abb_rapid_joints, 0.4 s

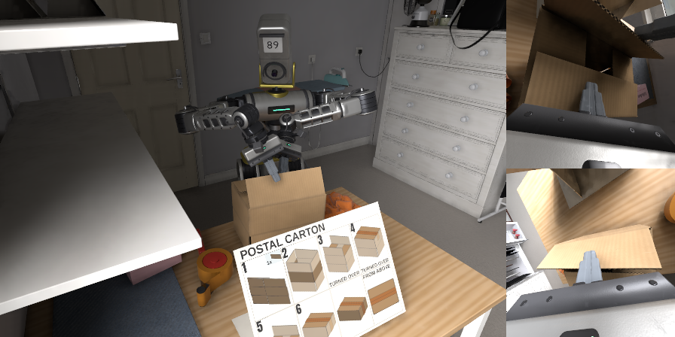R joints 98 38 -82 77 104 -81 36, 558 -147 1030, 18 39 -90, 10 -92 -38, 0. L joints 104 9 -102 114 48 -73 126, 440 -91 974, 70 -29 -66, -1 -92 40, 0. Torso joints 355. Base. Camera 1409 -388 1495, -88 18 -44, 21 98 -2
T_ROB_R: MoveAbsJ [98.3,38.0,-82.1,76.6,104.3,-81.2,36.4], vmax, fine, tool0;
T_ROB_R: g_MoveTo 0.0;
T_ROB_L: MoveAbsJ [104.3,8.6,-101.8,114.0,48.5,-73.1,126.2], vmax, fine, tool0;
T_ROB_L: g_MoveTo 0.0;
Set_torso [354.9];
Set_base [0.0,0.0,0.0];

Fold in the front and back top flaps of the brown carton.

T_ROB_R: MoveAbsJ [95.5,43.4,-84.6,86.7,103.2,-76.4,39.7], vmax, fine, tool0;
T_ROB_L: MoveAbsJ [106.5,-3.6,-107.7,110.6,43.8,-88.3,131.0], vmax, fine, tool0;
